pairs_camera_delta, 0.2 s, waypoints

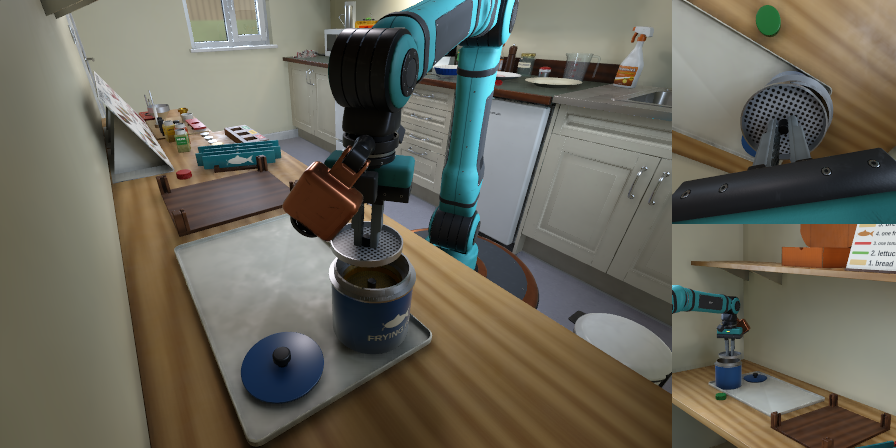R 45 19 501, 1 86 51, 96 13 -24, 13. Camera 440, -2 -86 -51

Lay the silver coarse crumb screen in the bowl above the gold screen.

position x=+9 y=+17 z=-5 rotation rx=-0.3 ry=+0.0 rz=-0.3 grip=-13
